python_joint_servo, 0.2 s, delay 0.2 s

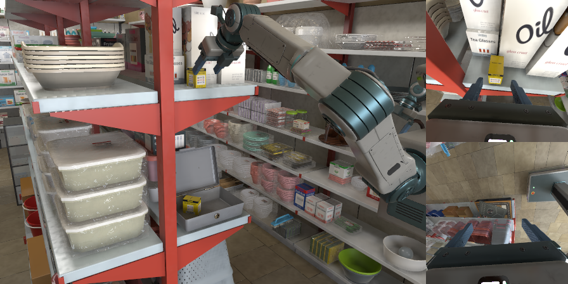R joints 11 113 122 125 -64 120, 441 -389 1313, 28 33 -90, -96 11 -26, 110. L joints 25 128 91 -53 62 2, 470 576 1609, 78 2 -62, 2 -100 0, 62. Torso joints 844. Camera -363 1070 1682, 81 -51 -29, -52 -85 2
right.servo_j([0.193, 1.975, 2.123, 2.189, -1.115, 2.092])
right.gripper.move(0.110)
left.servo_j([0.429, 2.236, 1.591, -0.932, 1.090, 0.037])
left.gripper.move(0.062)
torso.move(0.844)

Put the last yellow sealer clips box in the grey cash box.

right.servo_j([0.202, 1.968, 2.127, 2.184, -1.123, 2.099])
left.servo_j([0.222, 2.320, 1.473, -0.778, 1.012, -0.077])
